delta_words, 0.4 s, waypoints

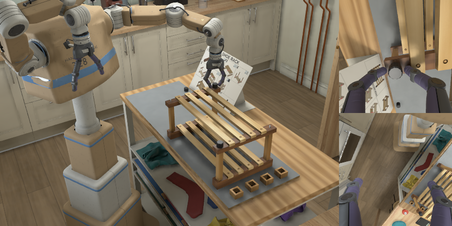R -332 635 1279, 0 100 0, 54 0 84, 126, tips 0 -74 146, 0 74 147. L 185 921 1731, 0 100 0, -94 0 -35, 34, tips 0 25 146, 0 -25 146. Base. Camera 1161, -3 53 85, 100 5 0

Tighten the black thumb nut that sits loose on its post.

R right 0 tipaway 0i500500500 L right 0 tipaway 0 close 9t500495500i500504501 B500500500
